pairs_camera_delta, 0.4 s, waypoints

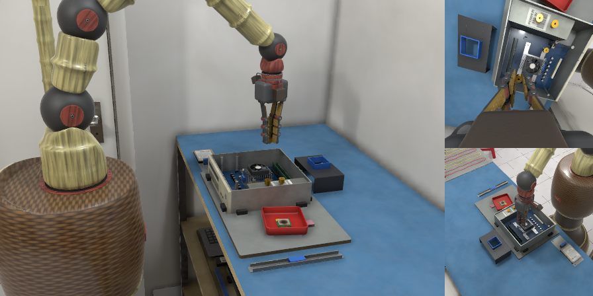R 146 -35 1448, 0 92 38, -84 21 -50, 15. Camera 686, 1 -92 -39

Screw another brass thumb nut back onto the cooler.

position x=-16 y=+48 z=+55 rotation rx=+0.4 ry=-4.1 rz=-1.4 grip=-5
